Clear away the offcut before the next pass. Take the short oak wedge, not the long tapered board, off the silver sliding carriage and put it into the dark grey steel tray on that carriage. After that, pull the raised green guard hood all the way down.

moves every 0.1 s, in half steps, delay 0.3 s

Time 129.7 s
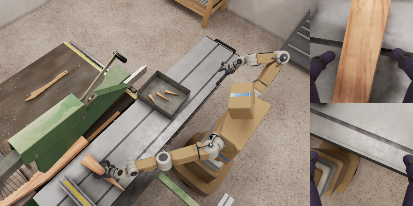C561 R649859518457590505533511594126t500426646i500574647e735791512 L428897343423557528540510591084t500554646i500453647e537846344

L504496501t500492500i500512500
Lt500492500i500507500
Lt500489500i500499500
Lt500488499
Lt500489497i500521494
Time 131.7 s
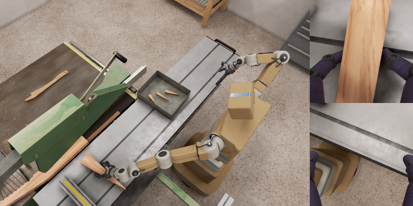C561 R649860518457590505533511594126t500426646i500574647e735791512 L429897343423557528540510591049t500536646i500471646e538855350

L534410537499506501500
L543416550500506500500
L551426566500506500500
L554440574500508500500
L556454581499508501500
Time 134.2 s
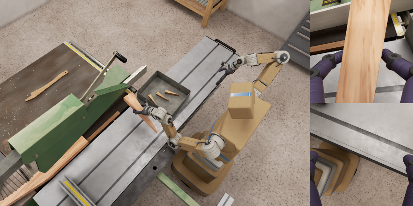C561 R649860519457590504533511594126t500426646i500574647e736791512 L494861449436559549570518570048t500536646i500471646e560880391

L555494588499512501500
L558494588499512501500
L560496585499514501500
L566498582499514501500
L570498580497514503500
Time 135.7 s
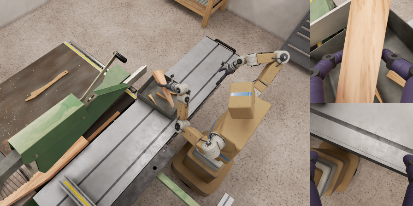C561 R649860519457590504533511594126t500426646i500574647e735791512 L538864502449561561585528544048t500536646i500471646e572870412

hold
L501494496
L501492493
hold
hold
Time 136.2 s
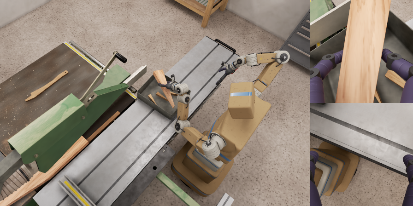C561 R649860519457590504533511594126t500426646i500574647e735791512 L538864502449561561586527544048t500536646i500471646e572870413

hold
L500514492500502500500
L498536490
L498552490
L500558492
L500558494500500497500
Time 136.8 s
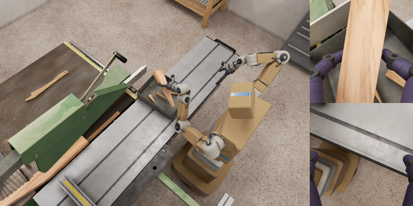C561 R649860519457590504533511594126t500426646i500574647e735791512 L538866501450561561586527543049t500536646i500471646e572873411

L501554496e506526481
L503548497500500500500
L501542496
L501534496
L501528496
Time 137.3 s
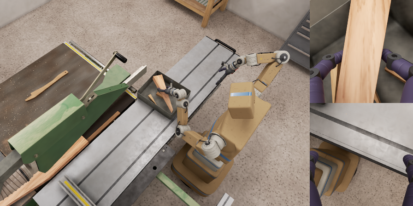C561 R649860519457590504533511594126t500426646i500574647e735791512 L538882500450561561586527543048t500536646i500471646e574880405

L500520497
L500516497t500473492i500539483
Lt500491499i500515497
L501508496t500501500i500499500
Lt500503500i500497500
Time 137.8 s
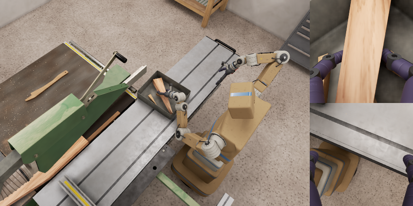C561 R649860519457590504533511594126t500426646i500574647e735791512 L538890500450561561586527543048t500536646i500471646e575883403

Lt500505500i500495500
Lt500511500i500486500
Lt500512500
Lt500511500i500491500
hold
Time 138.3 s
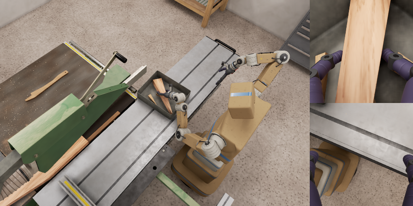C561 R649860519457590504533511594126t500426646i500574647e735791512 L538892500450561561586527543057t500540646i500467647e575883403

hold
Lt500501500
Lt500498500
Lt500496500
Lt500495500
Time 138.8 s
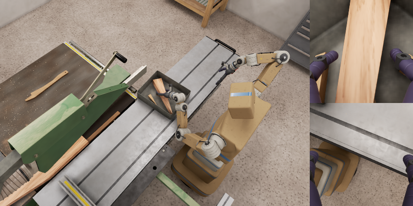C561 R649860519457590504533511594126t500426646i500574647e735791512 L538892500450561561586527543080t500553646i500456647e575883403

Lt500493500
L500496497
R501492496 L500490497
R501482496e497484500 L500482497e503484503
R500472497e497470500 L501472496e504472501
R500464497e496460502 L501462496e504462501
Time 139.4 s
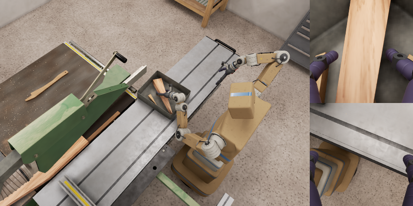C561 R649859518457590504533511594126t500426646i500574647e736791512 L538892500450561561586527543072t500545646i500456647e575883403

R501458496e497458500 L500458497e503458503
R500446497e498452496 L501448499e502452504
R500444497e498452496 L501444499e502452504
R501452496e499456499 L500452497e503456503
R501458496e497458500 L500458497e504458501
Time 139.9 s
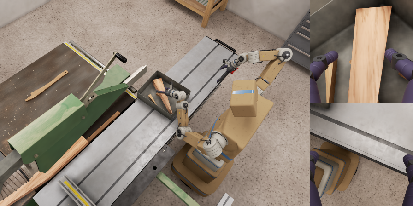C561 R649849519457590504533511594126t500426646i500574647e736780511 L538882500450561561586527543072t500544646i500456647e575873403

R500458497e497458500 L501458496e504458501
R500458497e496458502 L501458496e504458501
R500458497e499458501 L500456497e504458501
R500456497e499458501 L500456497e503456503
R501456496e497458500 L500456497e501458501
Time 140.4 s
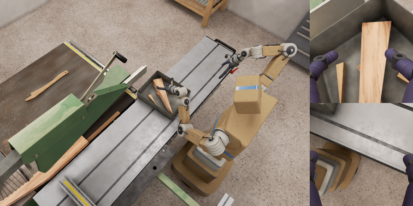C561 R649839519457590504533511594126t500426646i500574647e736771510 L538871500450561561586527543072t500544646i500456647e576864403

R501456496e497458500 L500458497e501458501
R501458496e499458501 L501458496e503458500
R500456497e497456503 L501456496e504456501
R500456497e496456502 L500456497e503456503
R500458497e496458502 L500458497e501458501
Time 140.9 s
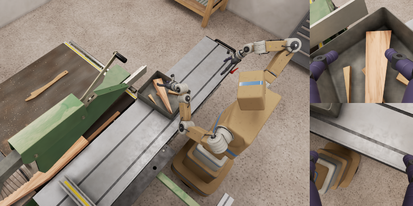C561 R649828519457590504533511594126t500426646i500574647e736760510 L538860500450561561586527543072t500544646i500456647e576853403

R501456496e497458500 L500456497e501458501
R501456496e499460501 L501458496e503458503
R501456496e497458503 L501458496e503458503
R501458496e496456502 L503456497e501456501
R500454497e496454502 L500454497e500454503
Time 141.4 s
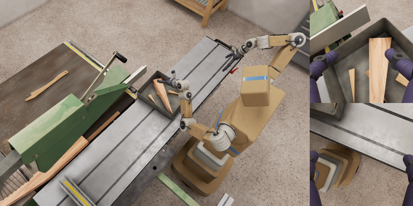C561 R649817519457590504533511594126t500426646i500574647e735748510 L538849500450561561586527543072t500544646i500456647e576842403

R500454497e496456502 L500456497e501456501
R500454497e496456502 L500454497e503456503
R501460496e497458503 L501458496e503458503
R501466496e495460506 L501466496e503460500
R501474496e496468507 L501476496e501468499
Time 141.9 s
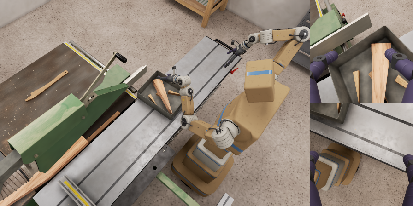C561 R649805519457590504533511594126t500426646i500574647e735735509 L538837500450561561586527543072t500544646i500456647e577829403

L500486497
hold
hold
hold
hold
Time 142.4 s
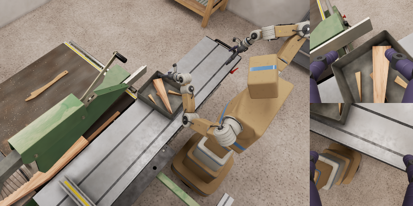C561 R649800519457590504533511594126t500426646i500574647e735729510 L538832500450561561586527543072t500544646i500456647e577822402

L498492493i500501500
L489476482501498499500t500491500i500505500
L479456470501496499500
L470436459503494497500t500495500i500505500
L462422452503492497500t500497500i500505500
L459416447504490496500i500505500
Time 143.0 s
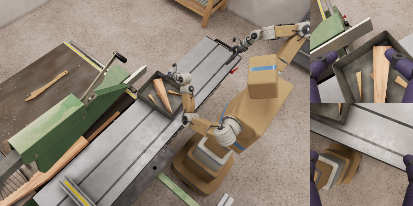C561 R649800519457590504533511594126t500426646i500574647e735729510 L536829498450561561586526544065t500540646i500458647e576822402

L456412444504490496500t500495499i500506499
L454410444504490496500t500485497i500521496
L455410445504490496500t500501500i500501500
L455410445504490496500t500504501
L456410444504490496500
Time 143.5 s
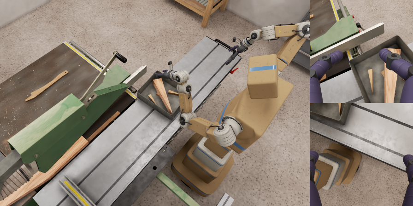C561 R649800519457590504533511594126t500426646i500574647e735729510 L527811487448561560584522550053t500535646i500465647e571819402

L455408443506490497500
L455410443506490497500
L454410444504490496500
L454410444505490494500
R500496497 L455410443507490495500
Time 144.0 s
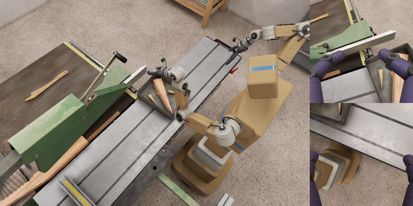C561 R649800519457590504533511594126t500426646i500574647e735729510 L515788473446561558580516558051t500534646i500466647e564808405

L455412443507488495500
L455412443506488497500
R501496496 L455412443506488497500
L456416444507488495500
L457420447508488497500
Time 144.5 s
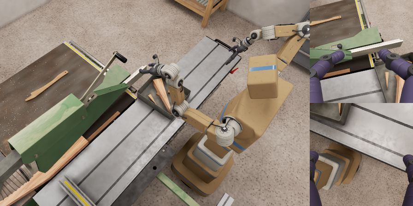C561 R649800519457590504533511594126t500426646i500574647e735729510 L501762457443560556574508567052t500535646i500466647e554786405

L464430453507488498500
L470442459504490498500
L476454467504492498500
L482466475504494498500
L492480485
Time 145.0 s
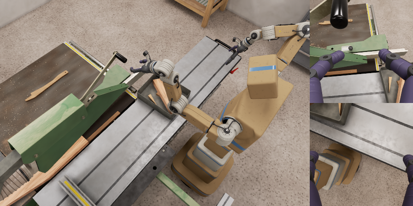C561 R649800519457590504533511594126t500426646i500574647e735729510 L491743445440559554568502573052t500535646i500466647e549770401

L498492493
L501496496
hold
L499498499t500499500i500501500
L486504509t500491499i500512498
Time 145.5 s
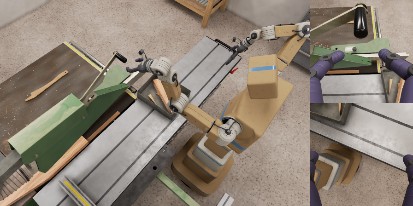C561 R649800519457590504533511594126t500426646i500574647e735729510 L487736440439559552565500576052t500535646i500466647e549762398

L474506522t500497500i500503500
L463508531500500503500t500488497i500517496
L459508536t500502500i500497501
L463506531
L469506525t500497502i500502502
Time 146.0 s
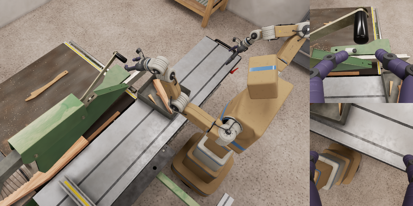C561 R649800519457590504533511594126t500426646i500574647e735729510 L481738445438559552565500576039t500528645i500473646e550760399

L477502517t500490501i500511501
L484500512t500489500i500512500
L493500505t500496499i500506499
Lt500487494i500521491
Lt500475488i500537479
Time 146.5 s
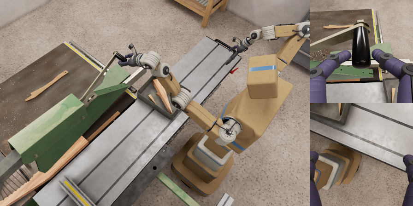C561 R649800519457590504533511594126t500426646i500574647e735729510 L473739452438559552565500576025t500521646i500479647e552753399

Lt500468482i500545470
Lt500469483i500544471
Li500544471
Lt500472486i500542475
Lt500477490i500535482
Lt500483494i500527488
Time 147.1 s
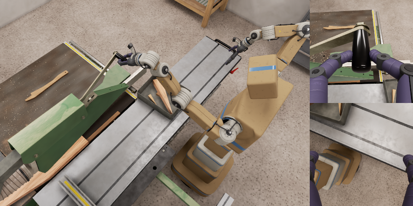C561 R649800519457590504533511594126t500426646i500574647e735729510 L473739452438558552565501576021t500519645i500481646e552753399

Lt500487496i500523491
L503506497t500484494i500525489
L503520497t500480492i500529486
L503540500t500477490i500534483
L503556500t500474488i500538479
L503574500t500472485i500542475
L501584499t500469483i500545471
L501596499
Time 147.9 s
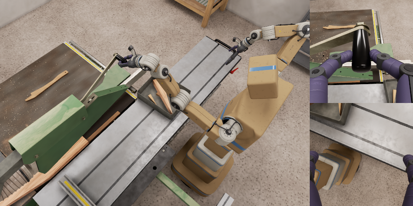C561 R649800519457590504533511594126t500426646i500574647e735729510 L473746453438558552565501576021t500519645i500481646e550762401

L501604496
L500608494
L498608493
L497598492
L497594492
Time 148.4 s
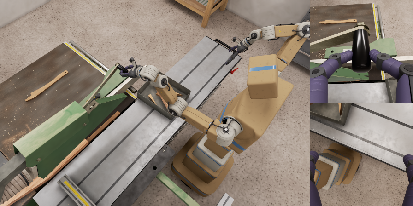C561 R649800519457590504533511594126t500426646i500574647e735729510 L473768453437558552565501576021t500519645i500481646e551781402

L497582492
L497576492
L497566492
L497556492
L498542493e510524492
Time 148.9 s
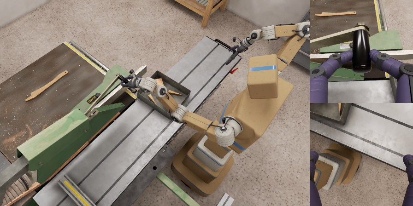C561 R649800519457590504533511594126t500426646i500574647e735729510 L472792452437558552565502576020t500519645i500482645e557802401

L500534494
L500524494i500544473
hold
L500518494
hold
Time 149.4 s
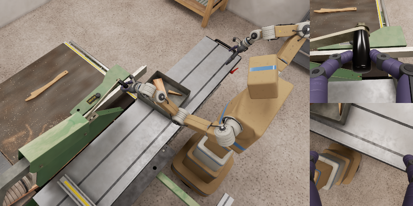C561 R649800519457590504533511594126t500426646i500574647e735728510 L472801451437557552565502576020t500519645i500482645e559807400

hold
L501510496
L501502496t500476489i500535482
Lt500491497i500513496
L501502496t500501500i500499500
L501502496t500503500i500497500
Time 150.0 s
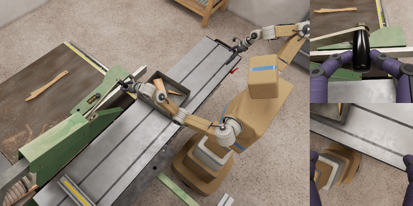C561 R649800519457590504533511594126t500426646i500574647e735728510 L472801451437558552565502576021t500519645i500482645e559807400

Lt500504500i500496500
hold
hold
Li500498500
L504496493t500506500i500493500
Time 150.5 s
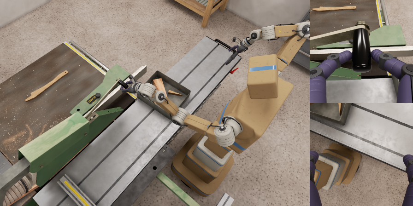C561 R649800519457590504533511594126t500426646i500574647e735729510 L472801451438558552565501576029t500524646i500478646e559807400

L518492481t500518501i500481501
L535486467t500506501i500493501
L552478455t500513500i500486500
L557474449t500519500i500480500
L552472452t500526500i500474500
L546472458
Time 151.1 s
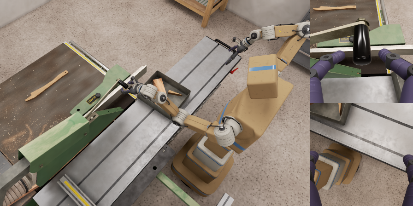C561 R649800519457590504533511594126t500426646i500574647e735729510 L475800448438558552565501576055t500536647i500465647e560810399

L538476467t500509499
L526482475
L513488485
hold
hold
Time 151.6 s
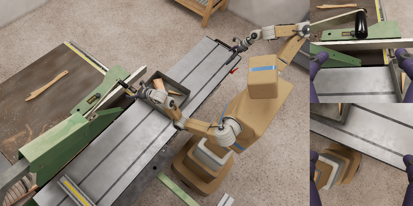C561 R649800519457590504533511594126t500426646i500574647e735728510 L489793437438558552565501576105t500561646i500440647e561815394

hold
hold
hold
hold
hold
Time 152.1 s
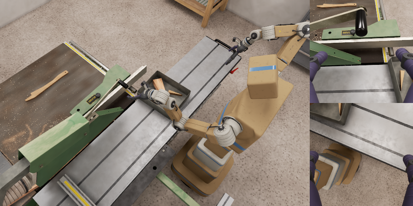C561 R649800519457590504533511594126t500426646i500574647e735728510 L490792436438558552565501576105t500561646i500439647e560815394

hold
hold
hold
hold
hold
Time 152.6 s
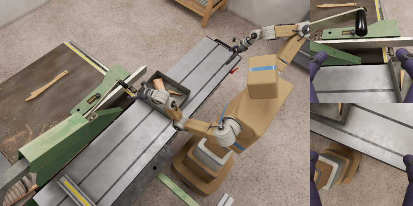C561 R649800519457590504533511594126t500426646i500574647e735729510 L490792436438558552565501576105t500561646i500439647e560815394

done
